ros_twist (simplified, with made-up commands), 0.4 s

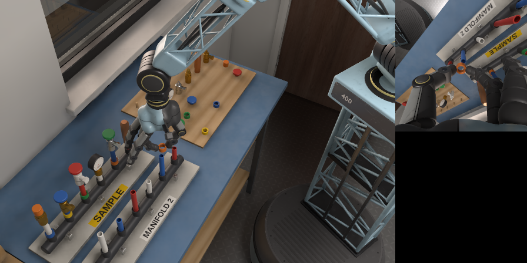R 642 -307 215, -2 1 -100, 94 -33 -2, 19, tips 0 -22 176, 30 99 175, 0 20 177, -30 95 176. Base. Camera 1024 362 1154, -40 -52 -75, -81 59 2

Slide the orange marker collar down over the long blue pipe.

twist: {linear: {x: 0.016, y: 0.010, z: -0.019}, angular: {x: 0.01, y: 0.00, z: -0.01}}
gripper: {position: 0.004}
thumb: {thumb_x: 0.000, thumb_y: 0.000, thumb_z: 0.000}
index: {index_x: 0.000, index_y: 0.000, index_z: 0.000}
middle: {middle_x: 0.000, middle_y: 0.000, middle_z: 0.000}
ring: {ring_x: 0.000, ring_y: 0.000, ring_z: 0.000}
cmd_vel: {linear: {x: 0.000, y: 0.000}, angular: {z: 0.000}}
